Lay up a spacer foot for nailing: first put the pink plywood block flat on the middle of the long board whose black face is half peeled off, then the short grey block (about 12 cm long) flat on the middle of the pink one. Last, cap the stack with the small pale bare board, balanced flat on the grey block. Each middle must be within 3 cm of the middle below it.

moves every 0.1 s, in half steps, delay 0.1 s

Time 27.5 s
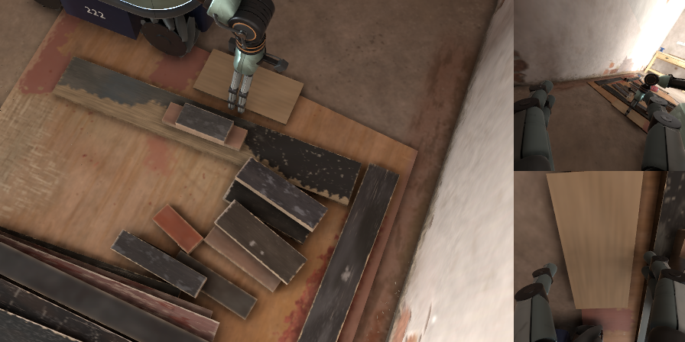C570 R509759398500600500462500407126t500428646i512571647m488571647e442671422 L563701503523507403408468476126t500575645i512426647m488426647e484656575

R501516501496502501500
R504516501496502501500
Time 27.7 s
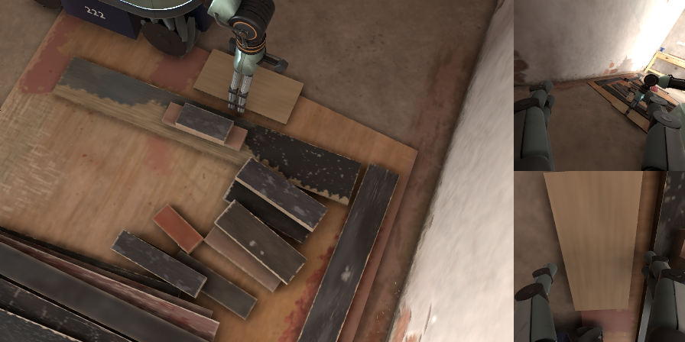C570 R509760398499600498462498408126t500428646i512571647m488571647e442671422 L563701503523507403408468476126t500575645i512426647m488426647e484656575

R501516501
R503516500
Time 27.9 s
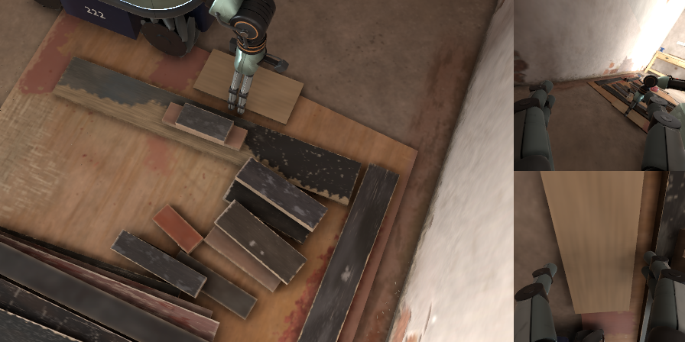C570 R509762398499600497461497408126t500428646i512571647m488571647e444671423 L563701503523507403408468476126t500575645i512426647m488426647e484656575

R500516500
R500516500
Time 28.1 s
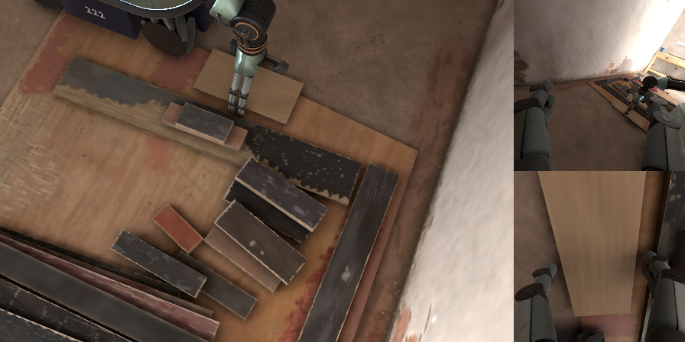C570 R509763398499600497461497408126t500428646i512571647m488571647e444671423 L563701503523507403408468476126t500575645i512426647m488426647e484656575

R500516500
R501516499
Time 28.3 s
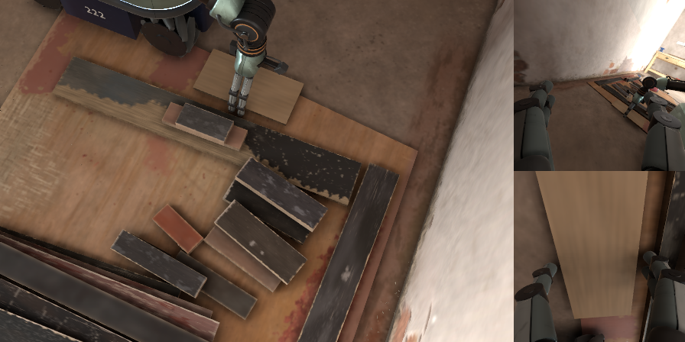C570 R509764398499600497461497408126t500428646i512571647m488571647e445671422 L563701503523507403408468476126t500575645i512426647m488426647e484656575

R503516500
R500516500
